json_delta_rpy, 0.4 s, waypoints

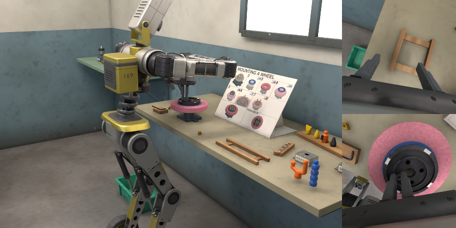R 298 -2 119, 0 0 -100, 69 -73 0, 10. L 417 254 94, 50 5 -87, 9 -100 0, 82. Base. Camera -749 -1562 619, 50 81 -30, 85 -52 0

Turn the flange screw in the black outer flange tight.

{"right": {"position": {"x": -1.2, "y": -0.4, "z": 0.9}, "rotation": {"roll": 0.1, "pitch": 0.0, "yaw": -55.4}, "grip": 0.00}, "left": {"position": {"x": 0.1, "y": -0.4, "z": 0.4}}, "base": {"forward": -0.1, "left": 0.0, "turn_left": 0.0}}
